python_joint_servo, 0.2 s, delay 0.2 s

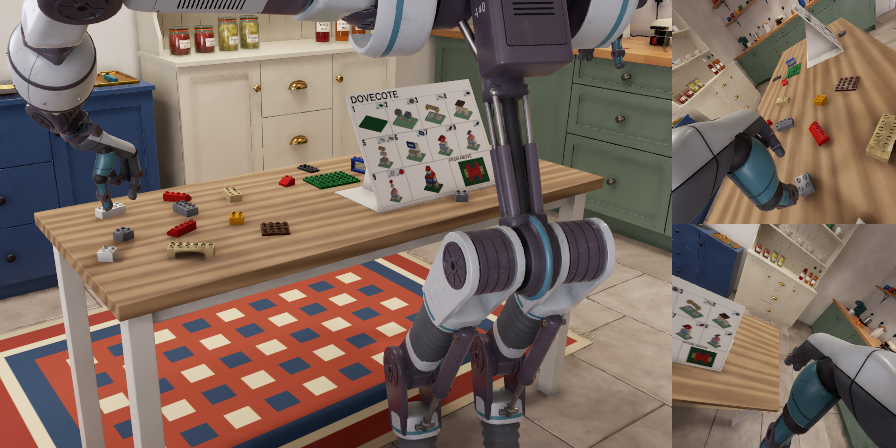R joints 39 145 -49 141 48 -4 75, 405 -489 353, 0 0 -100, 100 0 0, 119, tips 21 -14 152, 30 130 154, 6 130 155. L joints 95 107 -105 99 139 -40 -87, 391 671 96, 2 -1 -100, -72 69 -2, 32, tips 21 -21 153, 22 -94 154, 8 -54 93. Torso joints 456. Base. Camera -1159 608 594, 90 -25 -35, -26 -97 0
right.servo_j([0.689, 2.531, -0.853, 2.467, 0.836, -0.065, 1.306])
right.gripper.move(0.119)
right.move_thumb(0.021, -0.014, 0.152)
right.move_index(0.030, 0.130, 0.154)
right.move_middle(0.006, 0.130, 0.155)
left.servo_j([1.661, 1.864, -1.829, 1.732, 2.435, -0.706, -1.510])
left.gripper.move(0.032)
left.move_thumb(0.021, -0.021, 0.153)
left.move_index(0.022, -0.094, 0.154)
left.move_middle(0.008, -0.054, 0.093)
torso.move(0.456)
base.move(0.000, 0.000, 0.000)

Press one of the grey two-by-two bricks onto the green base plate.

right.servo_j([0.690, 2.531, -0.854, 2.468, 0.835, -0.066, 1.305])
left.servo_j([1.670, 1.836, -1.893, 1.696, 2.483, -0.679, -1.581])
left.move_thumb(0.021, -0.022, 0.153)
left.move_index(0.022, -0.094, 0.155)
